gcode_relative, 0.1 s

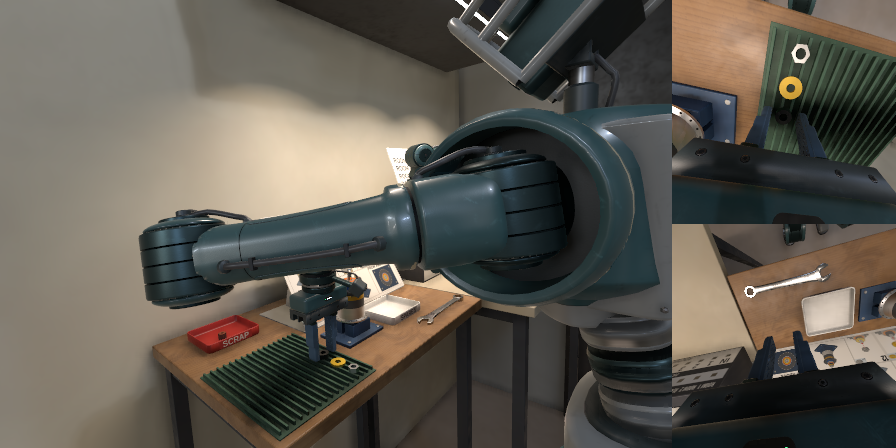R 408 -242 1071, 0 -1 -100, -1 100 -1, 26. L 405 143 907, 0 0 -100, -2 100 0, 35. Base. Camera -59 558 1227, 70 -71 -13, -72 -70 -6

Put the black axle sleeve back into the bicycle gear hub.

T2 G91 G1 X0.1 Y0.1 Z-0.7
